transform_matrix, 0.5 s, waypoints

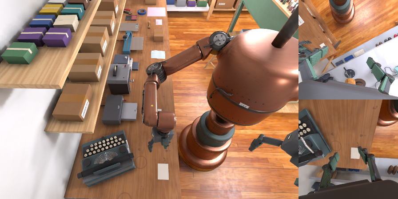R 612 -133 167, 14 1 -99, -87 49 -12, 75. L 459 240 478, 0 0 -100, 0 100 0, 138. Camera 851 53 1042, -40 -42 -81, -73 69 0
right matrix: -0.479 -0.866 0.142 0.612 -0.874 0.485 0.007 -0.133 -0.075 -0.121 -0.990 0.167; gripper: 0.075
left matrix: -1.000 0.000 0.000 0.459 0.000 1.000 0.002 0.240 0.000 0.002 -1.000 0.478; gripper: 0.138

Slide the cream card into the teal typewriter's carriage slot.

right matrix: -0.671 -0.719 0.180 0.663 -0.699 0.694 0.172 -0.031 -0.248 -0.010 -0.969 0.076
left matrix: -1.000 0.000 0.000 0.459 0.000 1.000 0.000 0.240 0.000 0.000 -1.000 0.477
